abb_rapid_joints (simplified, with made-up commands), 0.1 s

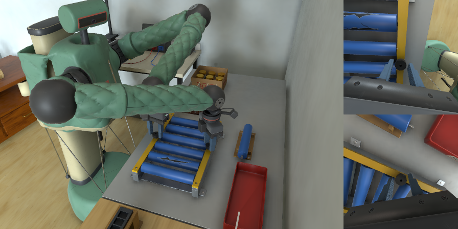R joints -51 133 50 108 -69 73 12, 742 -273 83, 0 1 -100, 61 -79 0, 39. L joints 117 1 -102 108 -67 72 -2, 516 -269 83, 0 0 -100, -98 21 0, 39. Torso joints 449. Base. Camera 880 -1078 760, -28 78 -55, 95 32 -3
T_ROB_R: MoveAbsJ [-51.5,133.3,50.4,108.5,-68.6,73.2,12.2], v10, fine, tool0;
T_ROB_R: g_MoveTo 38.8;
T_ROB_L: MoveAbsJ [117.2,0.7,-102.3,107.6,-67.1,71.5,-1.7], v10, fine, tool0;
T_ROB_L: g_MoveTo 38.7;
Set_torso [449.4];
Set_base [0.0,0.0,0.0];

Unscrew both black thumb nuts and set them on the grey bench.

T_ROB_R: MoveAbsJ [-49.1,134.6,47.0,108.5,-67.0,71.2,40.9], v150, fine, tool0;
T_ROB_L: MoveAbsJ [113.5,1.4,-99.3,107.4,-70.0,75.3,-29.8], v150, fine, tool0;
Set_base [0.1,0.0,0.0];
